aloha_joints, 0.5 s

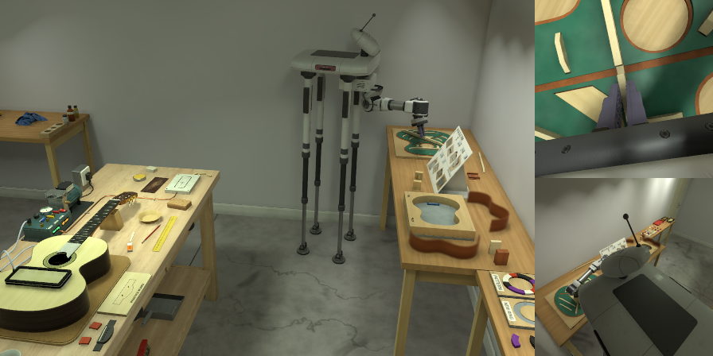R joints 30 98 -99 138 -107 97 140, 575 147 54, 36 -23 -91, -53 -85 0, 8. Torso joints 687. Base. Camera 846 -3214 1256, -35 83 -43, 92 38 -1
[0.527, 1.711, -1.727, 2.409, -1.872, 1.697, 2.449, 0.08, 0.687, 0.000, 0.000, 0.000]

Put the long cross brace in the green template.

[0.522, 1.698, -1.761, 2.403, -1.903, 1.686, 2.454, 0.00, 0.687, 0.000, 0.000, 0.000]
